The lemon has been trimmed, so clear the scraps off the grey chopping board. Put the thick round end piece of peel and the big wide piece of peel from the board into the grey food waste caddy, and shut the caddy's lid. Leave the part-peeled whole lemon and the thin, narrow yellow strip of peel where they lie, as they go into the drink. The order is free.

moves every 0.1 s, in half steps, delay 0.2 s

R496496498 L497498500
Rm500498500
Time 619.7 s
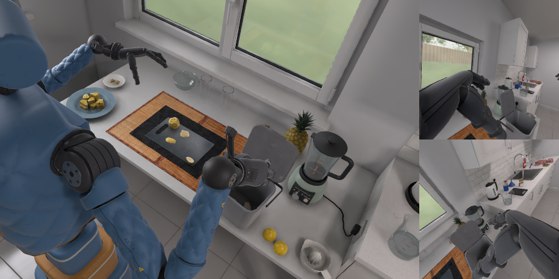C547 R544666388495564577597520490096t517487622i529606624m506607625r482607621e495693314 L464680497561557445421543457096t517513622i529394624m506393625r482393621e355707490

Rm500481499r501490501 L496496498
Rm500456486r504458495
Ri500499500m500445464r505437468
Rm500459458r503449449
Rm500482470r501478455
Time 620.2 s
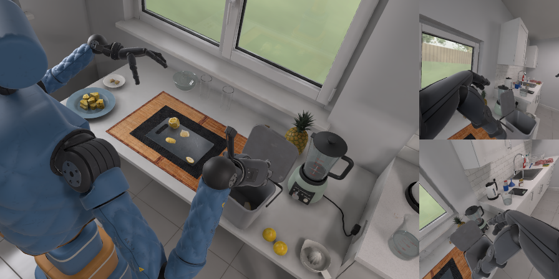C547 R544666388495564577597521490085t517487622i529606624m506572617r485577620e495693314 L464680497561557445421543457096t517513622i529394624m506393625r482393621e355707490

Rr500497477
Rm500499494r500500492
R497498500i500499501m500500495r500500497
R492506499499498498500t500506502i499489502 L484496503
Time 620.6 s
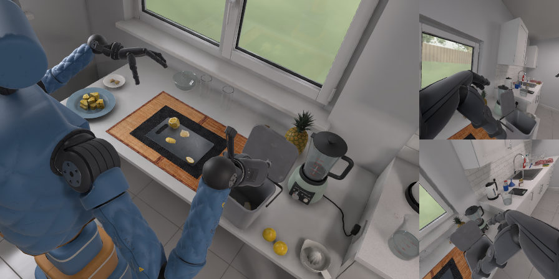C547 R544666388495564577597520490070t517487622i529605624m506544579r487540569e495693314 L464680497561557445421543457096t517513622i529394624m506393625r482393621e355707490

R483518496500494497500t500511502i498484500 L467492507
R472534492499490496500t500512501i499487498 L447488511
R462550490498484494500t500511499i499490492 L432488516
R458566491495480494500t500510494i499490486 L423486518
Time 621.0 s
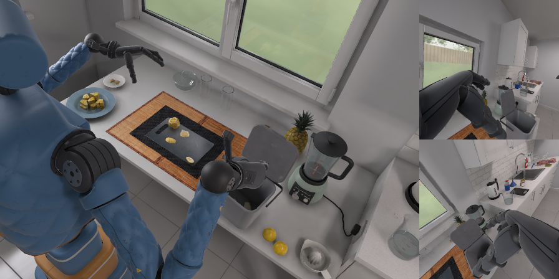C547 R542670387493564577598519493056t517495624i528591625m506544575r487540567e493696314 L459679498561557445421543457096t517513622i529394623m506393625r482393621e353707490

R457580492495476494500t500512487i500496493 L422484519
R462590498496472493500t500509488i500497494 L422484519
R468596509495470491500t500503493 L422484519
R480592525495470491500t500500501i500498499 L422484519
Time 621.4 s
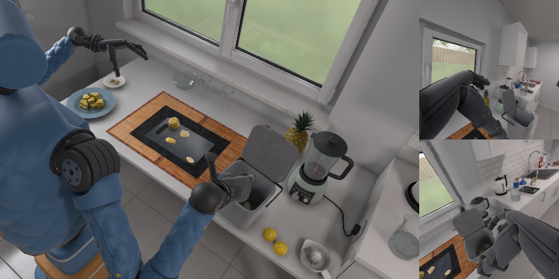C547 R533686386484567572599514508035t517511615i527581613m506544575r487540567e478707314 L443677503561557446421543457096t517513622i529394623m506393625r482393621e340706491

R494586542495470491500t500505501i499494498m500500498r500500498 L422486519
R506572563494472490500t500502499i500498499m500500499r500500499 L425484520
R514556581494472490500t500505498i500497499m500500498r500500498 L425484520
R517540591495470491500t501507496i500495498m500500497r500500497 L428486517
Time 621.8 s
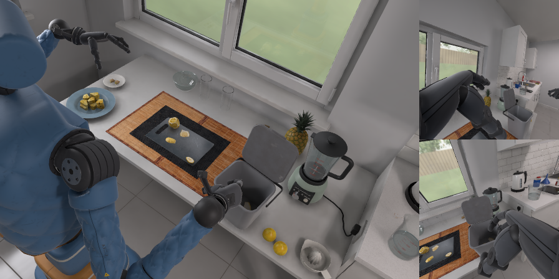C547 R530707393473571565595509531029t517515613i527576611m506544574r487540566e466713316 L426674507561557446421543457096t517513622i529394623m506393625r482393621e327704490

R518528598495470491500t500498498i500503500m500500501r500500501 L432486516
R515516603495472491500 L445488513
R510506604495474491500m500500503r500500503 L461492507
R506500605495474491500 L479494503
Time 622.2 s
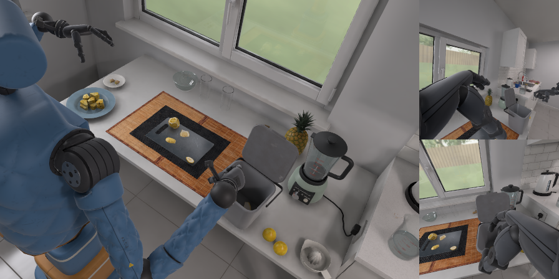C547 R533716414464576554586504552026t518517609i527576610m506544573r487540565e478714324 L411671511561557446421543457096t517513622i529394623m506393625r482393621e317702489

R503496605497474490500e566490580 L492496499
R499494606497476490500
R493492606496478493500
R489488604496478493500
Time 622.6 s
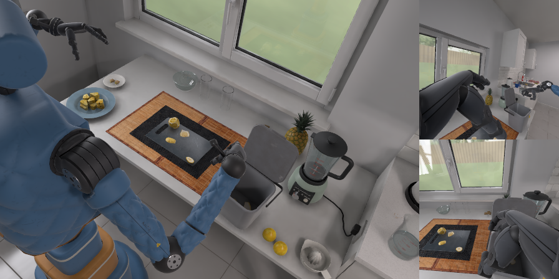C547 R534718437458580543573501568031t517514609i527579610m506544575r487540567e494711339 L407670512561557445421543457096t517513622i529394623m506393625r482393621e314701488

R485486605496480493500
R482484605498482494500
R478484603498482494500
R475484603498482494500
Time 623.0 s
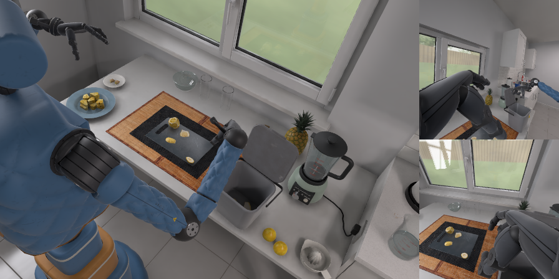C547 R532717461456584533560501580031t517514609i527579610m506544575r487540567e504708359 L407670512561557445421543457096t517513622i529394623m506393625r482393621e314701488

R474484601499484493500
R471484601499486493500
R467482600499488496500
R465482598499490496500
